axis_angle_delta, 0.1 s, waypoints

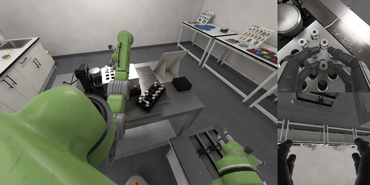R 500 -169 1178, 79 -22 -57, 28 96 0, 126, tips 18 -74 147, 18 74 147, -18 74 147, -18 -74 147. L 494 662 1237, -10 49 -87, 98 21 0, 14, tips 18 15 147, 18 -15 146, -18 -15 147, -18 16 147. Base. Head 42 46. Camera 93 56 1683, 52 46 -72, 67 -74 0

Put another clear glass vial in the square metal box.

right position: 0.0 0.0 0.0; rotation: -0.96 -0.16 0.22 0.9; thumb: 0.0 0.0 0.0; index: 0.0 0.0 0.0; middle: 0.0 0.0 0.0; ring: 0.0 0.0 0.0
left position: 0.0 0.0 0.0; rotation: -0.10 -0.33 -0.94 0.4; gripper: 2.2; thumb: 0.0 0.6 0.0; index: 0.0 -0.6 0.0; middle: 0.0 0.2 -0.3; ring: 0.0 -0.3 -0.3
base: 0.0 0.0 0.0
head: -0.3 -0.1
